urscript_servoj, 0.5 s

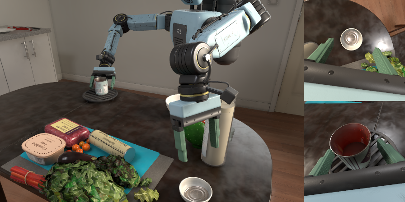R joints 90 40 -124 97 37 8 45, 515 -63 55, 37 80 -47, 91 -42 0, 97. L joints -50 122 17 56 113 -70 83, 434 685 159, -3 26 -96, 99 14 1, 88. Torso joints 186. Camera 704 1031 483, -36 -83 -43, -92 40 0
servoj([1.5706, 0.6917, -2.1601, 1.6893, 0.6490, 0.1412, 0.7784]) # right
rq_move(31) # right
servoj([-0.8779, 2.1376, 0.2948, 0.9808, 1.9809, -1.2223, 1.4418]) # left
rq_move(50) # left
set_torso([0.186])

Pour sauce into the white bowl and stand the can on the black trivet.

servoj([1.8095, 0.8066, -2.3297, 1.8423, 0.6358, 0.1898, 0.8627]) # right
rq_move(1) # right
servoj([-0.8798, 2.1378, 0.2957, 0.9787, 1.9820, -1.2223, 1.4404]) # left
